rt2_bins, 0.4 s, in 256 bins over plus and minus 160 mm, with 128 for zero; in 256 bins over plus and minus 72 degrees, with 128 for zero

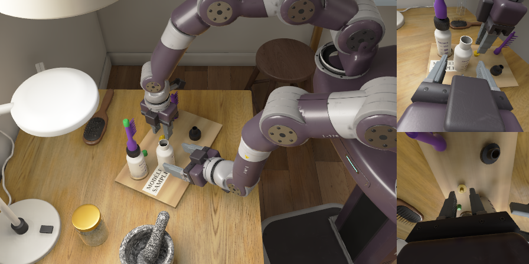R 511 -290 819, -1 0 -100, -72 69 1, 32. L 488 -170 843, 59 -70 -40, -77 -64 0, 71. Base. Camera 557 442 1765, -12 -59 -80, -97 23 -2

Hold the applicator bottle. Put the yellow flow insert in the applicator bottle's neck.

0 129 126 110 128 128 128 167 141 113 120 127 127 128 62 128 128 128
